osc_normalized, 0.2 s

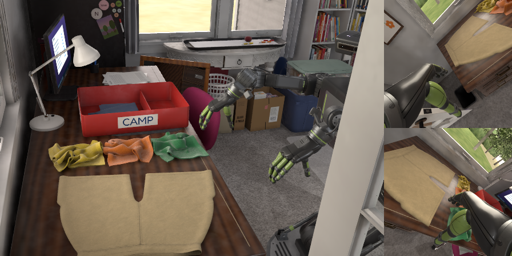R 575 -13 238, 0 0 -100, 100 0 0, 96, tips 15 -12 123, 21 106 124, 4 106 125, -13 107 122, -28 104 102. L 445 417 285, 0 0 -100, -100 0 0, 96, tips 15 12 123, 21 -106 124, 4 -106 125, -13 -107 122, -28 -104 102. Base. Camera 934 1381 956, -16 -88 -45, -99 16 5

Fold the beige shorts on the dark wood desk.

[0.000, -0.003, 0.000, 0.000, 0.000, 0.000, -1.00, 0.000, 0.000, 0.000, 0.000, 0.000, 0.000, 0.000, 0.000, 0.000, 0.000, 0.000, 0.000, 0.000, 0.000, 0.000, 0.000, -0.003, 0.001, 0.000, 0.000, 0.000, -1.00, 0.000, 0.000, 0.000, 0.000, 0.000, 0.000, 0.000, 0.000, 0.000, 0.000, 0.000, 0.000, 0.000, 0.000, 0.000, -0.021, 0.210, -0.014]
